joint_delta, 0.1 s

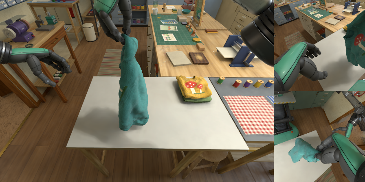R joints 99 10 -66 72 108 -104 -52, 424 35 1305, 16 -22 -96, -50 82 -27, 0, tips 15 40 125, 21 53 126, 5 49 127, -13 47 122, -28 48 109. L joints 10 72 3 115 97 -66 15, 428 268 1168, -12 -44 -89, -95 30 -2, 59, tips 15 -10 124, 21 -84 126, 4 -84 125, -13 -85 121, -28 -87 109. Torso joints 394. Base. Head 0 46. Camera 86 0 1454, 69 0 -73, 0 -100 0

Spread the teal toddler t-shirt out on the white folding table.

R549493457481531485445500t506544474i498475487m501485491r500500500l500501500 L459481526492515512510499t500500500i500500500m500500500r500500500l500501500 B500500500
